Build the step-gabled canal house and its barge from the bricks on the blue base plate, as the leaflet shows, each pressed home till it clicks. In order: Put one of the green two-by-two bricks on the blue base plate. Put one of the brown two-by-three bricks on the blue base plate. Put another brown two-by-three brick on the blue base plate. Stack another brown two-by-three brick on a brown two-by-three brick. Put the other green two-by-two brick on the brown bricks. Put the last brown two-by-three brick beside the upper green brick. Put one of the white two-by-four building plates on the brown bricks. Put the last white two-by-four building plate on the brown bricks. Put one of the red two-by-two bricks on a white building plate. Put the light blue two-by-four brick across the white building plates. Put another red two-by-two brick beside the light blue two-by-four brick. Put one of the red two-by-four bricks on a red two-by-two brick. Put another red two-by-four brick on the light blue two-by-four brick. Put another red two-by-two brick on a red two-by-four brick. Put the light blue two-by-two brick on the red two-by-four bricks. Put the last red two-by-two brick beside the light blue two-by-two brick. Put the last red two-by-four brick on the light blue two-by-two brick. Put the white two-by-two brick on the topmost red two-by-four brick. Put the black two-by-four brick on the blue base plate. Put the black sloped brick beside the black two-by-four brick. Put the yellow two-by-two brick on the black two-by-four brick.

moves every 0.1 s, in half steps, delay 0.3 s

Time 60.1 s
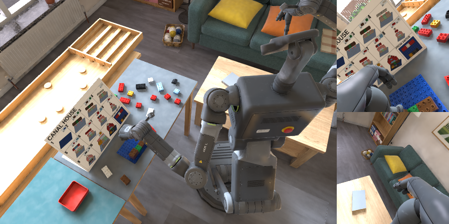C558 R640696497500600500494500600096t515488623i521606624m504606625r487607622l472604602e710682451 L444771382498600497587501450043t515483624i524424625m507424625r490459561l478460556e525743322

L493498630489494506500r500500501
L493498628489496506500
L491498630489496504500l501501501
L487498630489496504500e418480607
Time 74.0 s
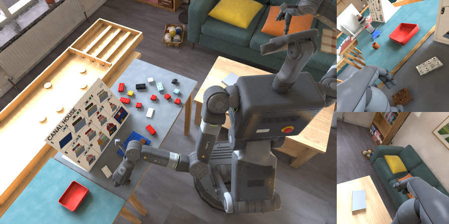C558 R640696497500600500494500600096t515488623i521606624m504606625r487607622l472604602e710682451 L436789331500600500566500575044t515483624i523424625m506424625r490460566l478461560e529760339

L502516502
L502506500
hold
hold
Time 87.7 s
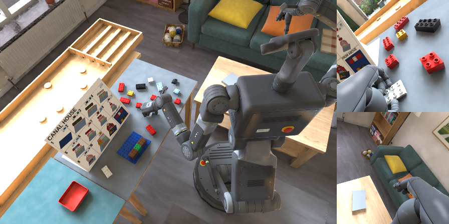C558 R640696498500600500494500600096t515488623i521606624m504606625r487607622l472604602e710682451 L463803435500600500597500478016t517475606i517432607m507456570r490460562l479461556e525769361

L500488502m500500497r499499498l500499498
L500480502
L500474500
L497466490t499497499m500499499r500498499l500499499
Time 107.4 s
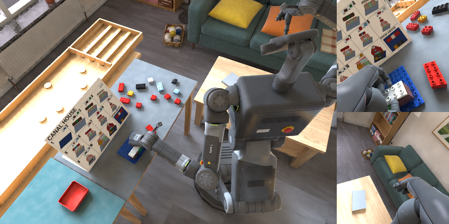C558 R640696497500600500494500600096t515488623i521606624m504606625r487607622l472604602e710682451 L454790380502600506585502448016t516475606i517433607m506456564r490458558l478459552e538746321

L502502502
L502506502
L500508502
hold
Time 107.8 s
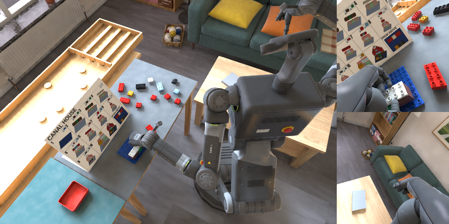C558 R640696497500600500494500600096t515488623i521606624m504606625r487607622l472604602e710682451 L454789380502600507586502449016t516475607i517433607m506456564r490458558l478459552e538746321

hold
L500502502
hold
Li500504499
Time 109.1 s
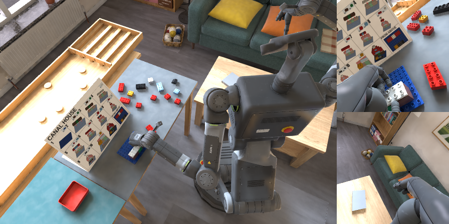C558 R640696497500600500494500600096t515488623i521606624m504606625r487607622l472604602e710682451 L454790381502600506586502449021t516479607i517430608m506456564r490458558l478459552e538747321

L500494502m500500506
Lm500500504r500500502l501501504
hold
Lm500500501r500500502l500500502
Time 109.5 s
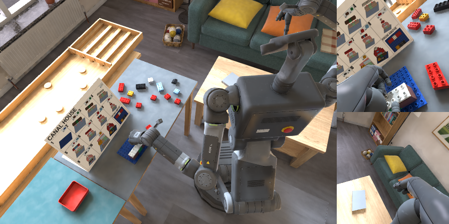C558 R640696497500600500494500600096t515488623i521606624m504606625r487607622l472604602e710682451 L454787380500600500586500449022t516479607i517428608m506457571r491459561l478460556e536746321

Lm500500501r499500502l500500501
Ll500500501
L501500504r500500502
hold
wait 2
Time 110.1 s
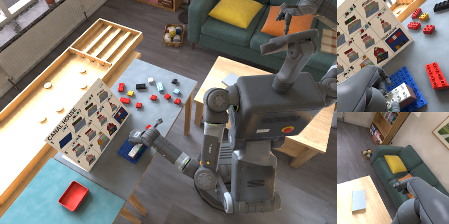C558 R640696497500600500494500600096t515488623i521606624m504606625r487607622l472604602e710682451 L454787380500600500586500449022t516479607i517428608m506457574r490459565l479461559e536746321

Lt501494500i501505500
L500500500t501488500i501511500
Li501512500
L500500502t501492500i501505500
Lt500496500i500505500
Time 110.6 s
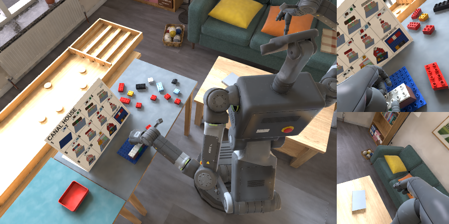C558 R640696497500600500494500600096t515488623i521606624m504606625r487607622l472604602e710682451 L454787381500600500586500449019t517477607i517430608m506456574r490459566l479461560e537746321

Lt500497500i500503500
Lt500503498i501507498m500500499r500500499l500500499
Lt500503500i500502500m500500501r500501500l501500500
Lt500499500i500501500m500500501
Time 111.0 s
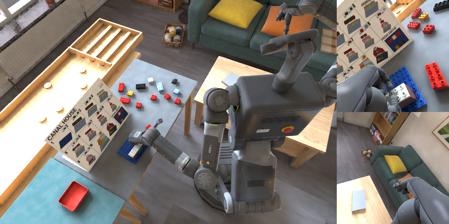C558 R640696497500600500494500600096t515488623i521606624m504606625r487607622l472604602e710682451 L454787381500600500586500449003t518466607i518439608m506457574r490459566l479461560e537746321

Lt501492497i501506497m500500499r500500499l500500499
Lt500499500i500499500m500499500r500500501l500500501
Lt500499500l500500501
L502504502m500500501l500500501
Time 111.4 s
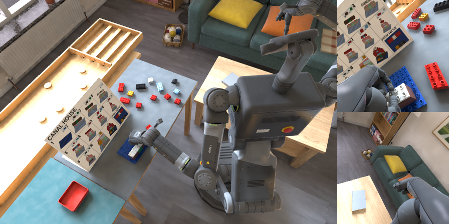C558 R640696497500600500494500600096t515488623i521606624m504606625r487607622l472604602e710682451 L454787381500600500586500449002t517467607i518442608m506457575r490460566l479461559e536746321

L502508502
L500518500
L500526500
L498536500t500501501
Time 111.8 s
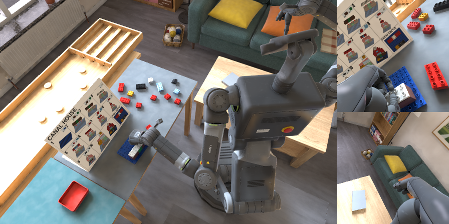C558 R640696497500600500494500600096t515488623i521606624m504606625r487607622l472604602e710682451 L454788381500600500586500449000t518464606i519442607m506456574r490460566l479461560e537746321

L498542500i499499502
L500542500i499497503
L502534498t501499503i500499503m500500499r500500499l500500499
L502512498t501496501i500502501m500500497r500500497l501500497
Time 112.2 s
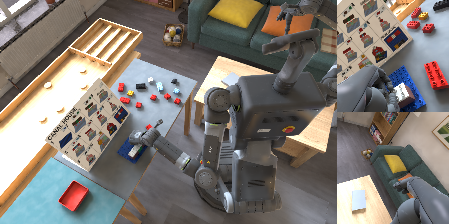C558 R641696497499600500494500600096t515488623i521606624m504606625r487607622l472604602e710682451 L454789381498600501586502449000t517463603i519443604m506457574r490460566l479461560e537747322

L504490499t502492500i501506500
L504488501t501492498i501507499m500500497r500500497
L504488501498500500500t499505503i499496503m500500502r500500502l500500502
Ll500500502
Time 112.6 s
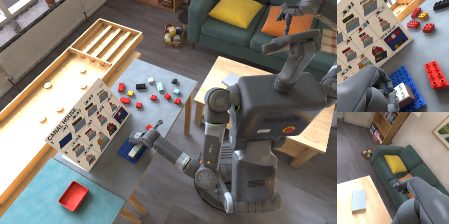C558 R640696498500600500494500600096t515488623i521606624m504606625r487607622l472604602e709682452 L454789381500600501586501449000t518461603i519443604m506456573r490460565l479461558e537747322

hold
Ll500500501
hold
L500498502t500503500i499498500
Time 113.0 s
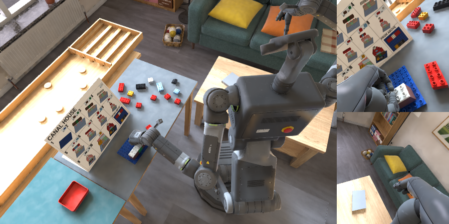C558 R640696497500600500494500600096t515488623i521606624m504606625r487607622l472604602e710682451 L454788380500600500586500449000t517463606i519442607m506457574r491460566l479461559e536746321

L500490502t500508501i499493500
L502478502t500513501i499488500
L502474502t499515501i498485500
L500474500t499511500
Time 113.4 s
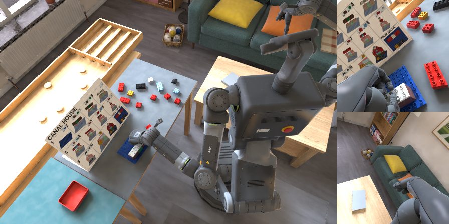C558 R640696497500600500494500600096t515488623i521606624m504606625r487607622l472604602e710682451 L454788381500600500586500449002t517465606i518440607m506456574r491460566l479461560e536746321

L500464502
L500450502
L500460502
hold
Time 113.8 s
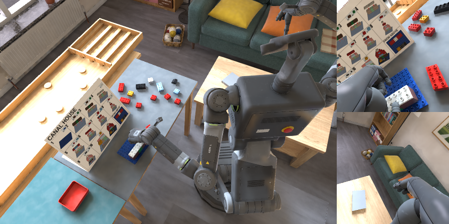C558 R640696497500600500494500600096t515488623i521606624m504606625r487607622l472604602e710682451 L454783380500600500586500450025t516481607i516425608m506456574r491460566l479461560e535745320

hold
hold
Li500499502m500500501
Lt501504507i500494509m499500510
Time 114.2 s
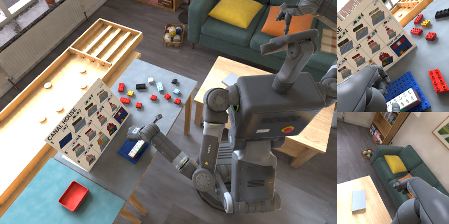C558 R640696497500600500494500600096t515488623i521606624m504606625r487607622l472604602e710682451 L454777381500600500586500449027t516482607i516424608m506456574r491460566l479461560e533742318

Lt503514515i502483516m498489532
Lt499524516i503475514m499460547
Lt499525509i505481508m500446540
Li506488501m502449520
Lt499507499m502470503
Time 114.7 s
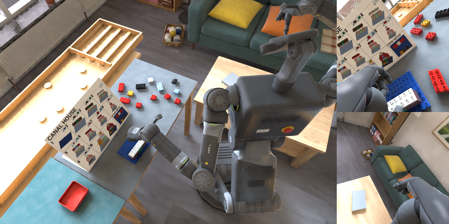C558 R640696497500600500494500600096t515488623i521606624m504606625r487607622l472604602e710682451 L454777381500600500586500449042t518490618i516411621m505454595r491460566l479461560e533742318

Lt499503499m501486499
Lt499502500i501499500
Lm500498500
hold
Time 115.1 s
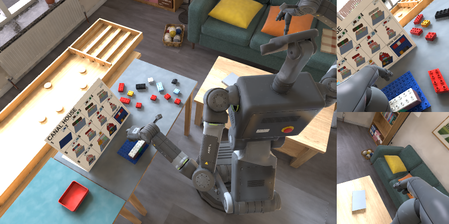C558 R640696497500600500494500600096t515488623i521606624m504606625r487607622l472604602e710682451 L454777381500600500586500449096t516511623i523395624m506397625r491460566l479461560e533742318

hold
hold
L513498520500508500500t500495501i500506500m500506500
L528498542500518500500t500489501i500512500m500512500
L547498567500532500500t500489501i500512500m500512500
